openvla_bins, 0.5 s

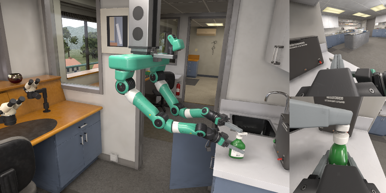R 531 293 1081, 90 44 2, -11 27 -96, 49. L 517 185 1056, 46 33 -82, -88 11 -45, 0. Base. Camera 1559, 3 -96 -28

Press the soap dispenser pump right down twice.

128 128 128 128 128 128 254 116 91 150 128 126 128 16 128 128 128
